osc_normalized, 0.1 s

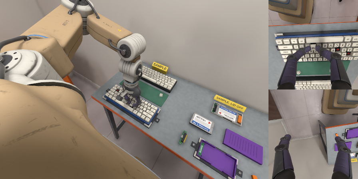R 326 -426 220, 0 0 -100, 0 100 0, 126, tips 0 -74 146, 0 74 147. L 284 316 56, 0 0 -100, -22 98 0, 11, tips 0 14 146, 0 -14 146. Base. Head 48 50. Camera 69 57 567, 43 48 -77, 74 -67 0

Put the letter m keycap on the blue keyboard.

[0.000, 0.000, 0.000, 0.000, 0.000, 0.000, -1.00, 0.000, 0.000, 0.000, 0.000, 0.000, 0.000, -0.001, -0.002, -0.009, 0.000, 0.000, 0.000, 0.89, 0.000, 0.000, 0.000, 0.000, 0.000, 0.000, 0.000, 0.000, 0.000, 0.000, 0.000]
